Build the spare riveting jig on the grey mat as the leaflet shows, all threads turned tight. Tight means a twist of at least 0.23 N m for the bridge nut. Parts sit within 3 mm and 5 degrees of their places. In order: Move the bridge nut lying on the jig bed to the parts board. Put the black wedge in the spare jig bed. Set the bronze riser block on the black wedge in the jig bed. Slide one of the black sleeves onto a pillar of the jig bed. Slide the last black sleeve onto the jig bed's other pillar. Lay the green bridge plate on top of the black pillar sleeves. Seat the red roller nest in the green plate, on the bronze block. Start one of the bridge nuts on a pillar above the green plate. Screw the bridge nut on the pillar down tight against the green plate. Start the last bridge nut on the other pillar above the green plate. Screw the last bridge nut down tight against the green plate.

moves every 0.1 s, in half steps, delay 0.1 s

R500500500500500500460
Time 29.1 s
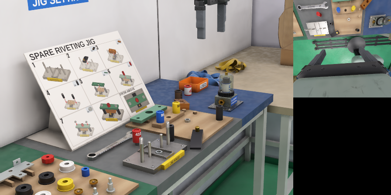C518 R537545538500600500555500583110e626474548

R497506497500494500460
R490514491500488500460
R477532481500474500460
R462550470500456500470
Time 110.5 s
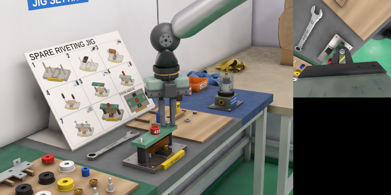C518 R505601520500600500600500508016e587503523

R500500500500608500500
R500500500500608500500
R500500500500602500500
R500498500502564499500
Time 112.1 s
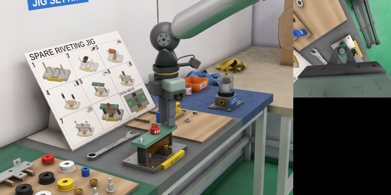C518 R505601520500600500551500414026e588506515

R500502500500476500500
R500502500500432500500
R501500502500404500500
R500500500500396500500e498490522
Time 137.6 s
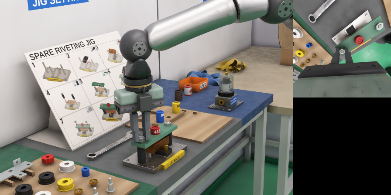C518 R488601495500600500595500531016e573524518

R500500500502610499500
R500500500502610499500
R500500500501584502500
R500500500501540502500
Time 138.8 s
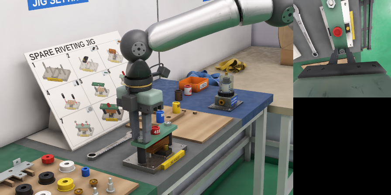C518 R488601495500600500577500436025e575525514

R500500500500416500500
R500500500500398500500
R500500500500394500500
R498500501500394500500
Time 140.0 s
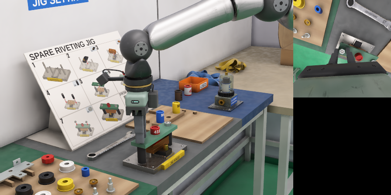C518 R488601495500600500503500600025e571523524

R500500500500394500500
R500500500500394500500
R500500500500394500500
R500500500500394500500e495504509
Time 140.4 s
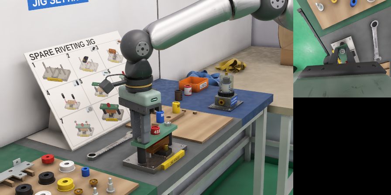C518 R488601495500600500423500564025e570523529

R500500500500396500500
R500500500500396500500
R501500502500394500500
R500502500500394500500
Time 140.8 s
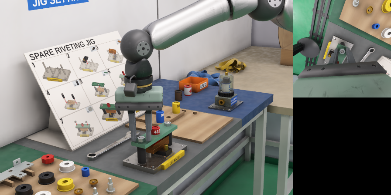C518 R488601495500600500401500489025e569523532

R500500500500394500500
R500500500500394500500
R500500500500394500500
R500502500500396500500
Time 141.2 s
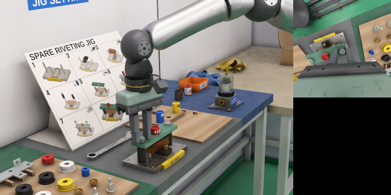C518 R488601495500600500440500420025e567525535

R500500500500404500500
R500500500500440500500
R500500500500478500500
R500500500
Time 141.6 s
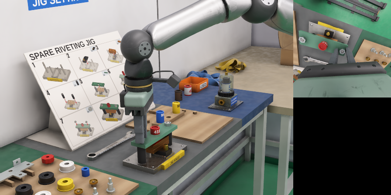C518 R488601495500600500482500402025e567526537

R500500500500500500475
hold
hold
hold
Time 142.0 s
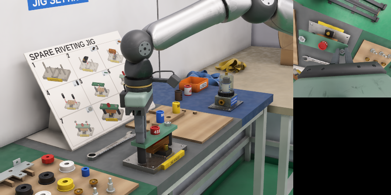C518 R488601495500600500482500402016e567526537

R500500500500508500500
R500500500500548500500
R500500500500588500500
R500500500500606500500
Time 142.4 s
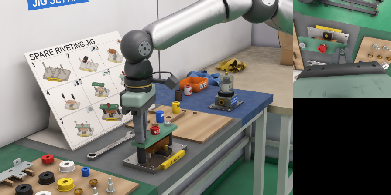C518 R488601495500600500450500414016e567525536

R501500502500610500500
R500500500500610500500
R500500500500610500500
R500500500500610500500
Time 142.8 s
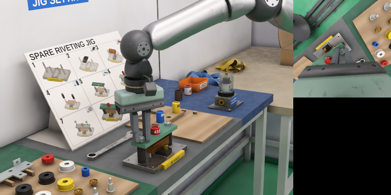C518 R488601495500600500405500470016e568524533

R501500502500610500500
R501500502500610500500
R501500502502608499500
R500500500502608499500
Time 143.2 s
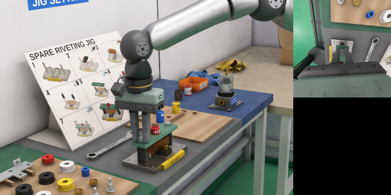C518 R488601495500600500419500559016e570523528

R500500500500610500500
R501500502500610500500
R501500502502610499500
R501500502502610499500
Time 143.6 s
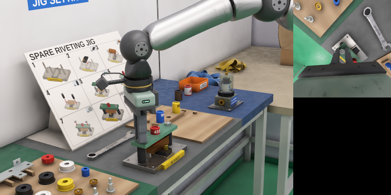C518 R488601495500600500479500598016e571523526

R500500500500610500500
R502500499500608500500
R502500499502608499500
R502500499502610499500
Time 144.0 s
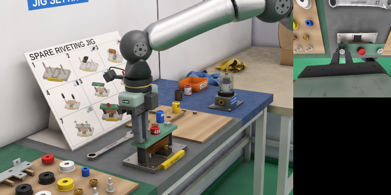C518 R488601495500600500559500581016e572523522

R500500500501610502500
R502500499501610502500
R502500499500610500500
R502500499500608500500
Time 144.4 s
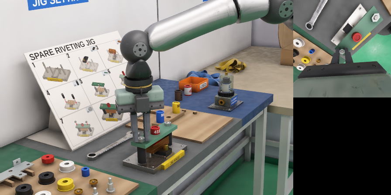C518 R488601495500600500600500500016e574524517

R502500499502610499500
R502500499502610499500
R502500499500602500500
R500500500500562500500
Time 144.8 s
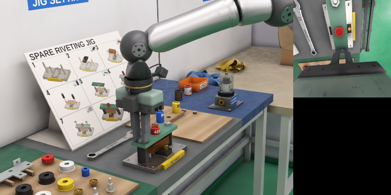C518 R488602495500600500575500434016e575525514

R500500500500522500500
hold
hold
R500500500500500500510
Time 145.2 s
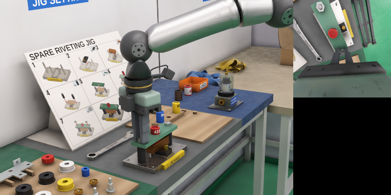C518 R488602495500600500561500421016e575525513

R500500500500500500509
hold
hold
R500500500500492500500
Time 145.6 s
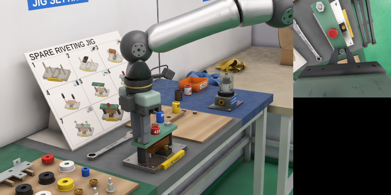C518 R488602495500600500561500421025e575525513

R500500500500454500500e502498499
R500498500500416500500
R500500500500398500500
R499500503500394500500
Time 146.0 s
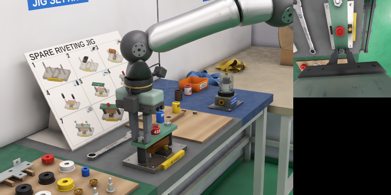C518 R488601495500600500589500454025e575525514

R500500500500394500500
R499500498500394500500
R499500498499394498500
R500500500499394498500
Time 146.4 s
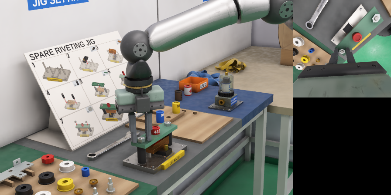C518 R488601495500600500595500532025e574524517

R500500500500396500500
R500500500500396500500
R500500500500394500500
R501500502500394500500
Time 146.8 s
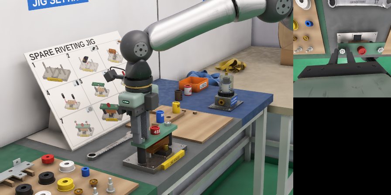C518 R488601495500600500543500591025e572523521

R502500499499394498500
R500500500499394498500
R500500500500396500500
R500500500500396500500
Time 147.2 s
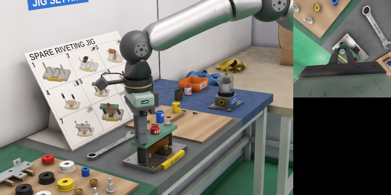C518 R488601495500600500464500593025e571523525

R500500500500394500500
R500500500500394500500
R502500499500396500500
R500502500500396500500
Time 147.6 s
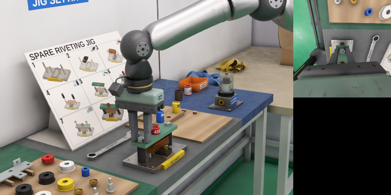C518 R488601495500600500408500539025e570523529

R500500500499394498500
R501500502500394500500
R500500500500394500500
R500500500500396500500
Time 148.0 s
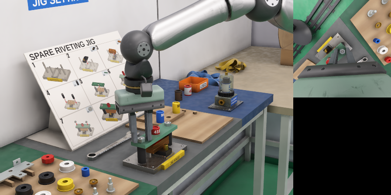C518 R488601495500600500413500451025e568524534

R500502500500396500500
R501500502500402500500
R500498500500438500500
hold
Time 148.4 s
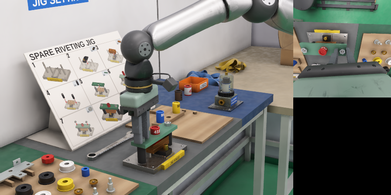C518 R488601495500600500459500409025e567525536

hold
R500500500500500500475
hold
hold
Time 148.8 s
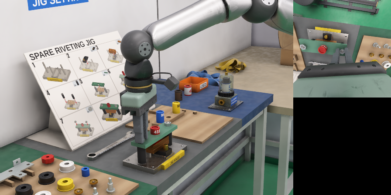C518 R488601495500600500463500407016e567525537

hold
R501500502500508500500
R501500502500548500500
R500500500500590500500
R500500500500606500500
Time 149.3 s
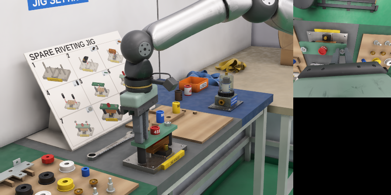C518 R488601495500600500449500414016e567525536

R501500502500610500500
R501500502500610500500
R501500502500610500500
R501500502502610499500
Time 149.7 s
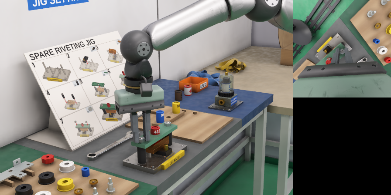C518 R488601495500600500402500479016e568524533

R501500502502610499500
R501500502502610499500
R501500502500610500500
R503500501500610500500
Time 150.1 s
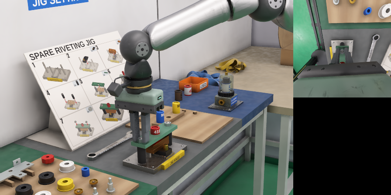C518 R488601495500600500419500559016e569523529

R503500501502610499500
R503500501502608499500
R503500501502610499500e509500475
R503500501502610499500
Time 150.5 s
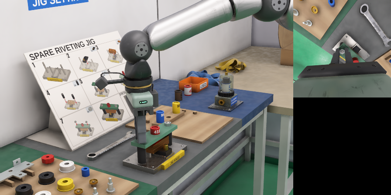C518 R488602495500600500489500599016e571523525

R503500501502608499500
R502500499502610499500
R502500499502610499500
R502500499500610500500
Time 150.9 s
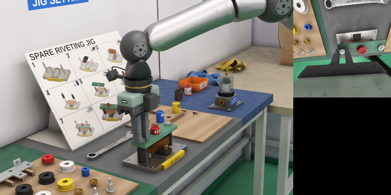C518 R488602495500600500567500574016e572523520

R502500499500610500500
R502500499502610499500
R502500499502610499500
R502500499500608500500
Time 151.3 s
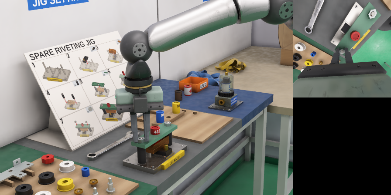C518 R488602495500600500600500500016e574524517

R502500499500608500500
R502500499500610500500
R502500499500604500500
R500500500500576500500
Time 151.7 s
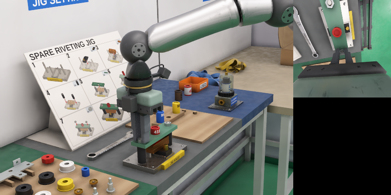C518 R488602495500600500567500426016e575525513

R500500500502548499500
R500500500502536499500e504512483
R500502500500534500500e511522463
R501502502500530500500e513534452
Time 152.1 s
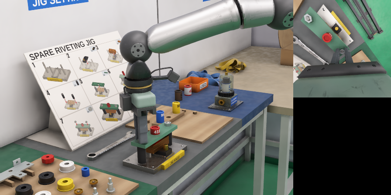C518 R488602495501600500529500404016e576527510

R500502500502524499500e513540456
R501502502502520499500e508544460
R501502502500518500500e508550460
R499504507502520499500e507568463
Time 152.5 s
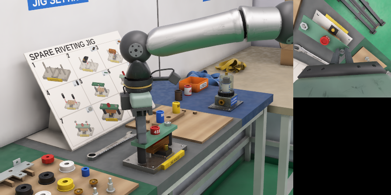C518 R488602495501600500513500401017e578534501

R499502503503518501500e500586463
R500502500e500566474
R499502498e500532489
hold
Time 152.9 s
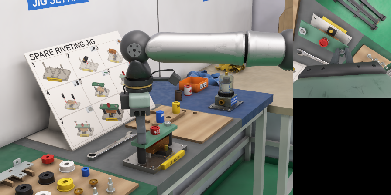C518 R488602495500600500502500400018e578549494

hold
R500502500500502500510
hold
hold
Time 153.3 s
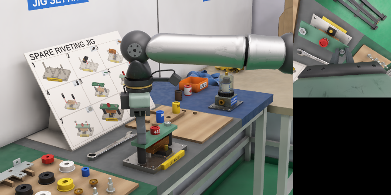C518 R488602495500600500502500400028e578550494

hold
R500500500
hold
R500488500e496504501
R501474502e496512501
R500462500500498500500e493514505
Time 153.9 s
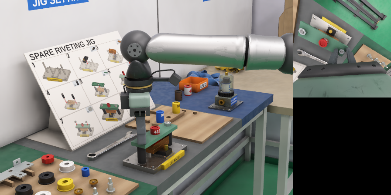C518 R488600495500600500501500400028e578551494

R501470497
hold
hold
hold
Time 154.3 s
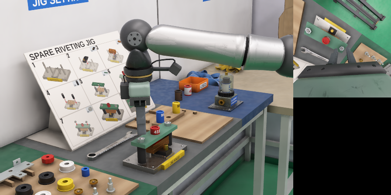C518 R488595495500600500502500400028e578552494

hold
R500486500500484500500
R500470500500470500532
R508452503500464500500
R515436505500464500500
